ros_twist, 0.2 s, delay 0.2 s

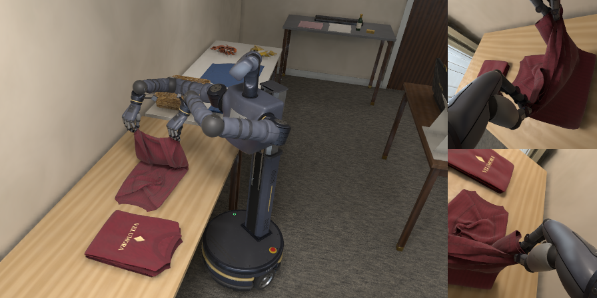R 505 -348 268, -11 -5 -99, 90 41 -12, 0, tips 16 40 125, 22 51 126, 5 51 125, -12 47 122, -28 49 109. L 369 -175 269, -12 1 -99, -99 8 12, 0, tips 16 -35 123, 21 -48 125, 8 -47 125, -13 -47 121, -28 -49 110. Base. Camera 1146 1182 1254, -52 -65 -56, -80 60 4

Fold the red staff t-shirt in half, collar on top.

right_twist: {linear: {x: -0.069, y: -0.028, z: -0.002}, angular: {x: -0.01, y: -0.01, z: -0.07}}
right_gripper: {position: 0.000}
right_thumb: {thumb_x: 0.000, thumb_y: 0.000, thumb_z: 0.000}
right_index: {index_x: 0.000, index_y: 0.000, index_z: 0.000}
right_middle: {middle_x: 0.000, middle_y: 0.000, middle_z: 0.000}
right_ring: {ring_x: 0.000, ring_y: 0.000, ring_z: 0.000}
right_little: {little_x: 0.000, little_y: 0.000, little_z: 0.000}
left_twist: {linear: {x: -0.061, y: -0.019, z: 0.001}, angular: {x: 0.00, y: 0.00, z: -0.06}}
left_gripper: {position: 0.000}
left_thumb: {thumb_x: 0.000, thumb_y: 0.000, thumb_z: 0.000}
left_index: {index_x: 0.000, index_y: 0.000, index_z: 0.000}
left_middle: {middle_x: 0.000, middle_y: 0.000, middle_z: 0.000}
left_ring: {ring_x: 0.000, ring_y: 0.000, ring_z: 0.000}
left_little: {little_x: 0.000, little_y: 0.000, little_z: 0.000}
cmd_vel: {linear: {x: 0.052, y: 0.000}, angular: {z: 0.05}}
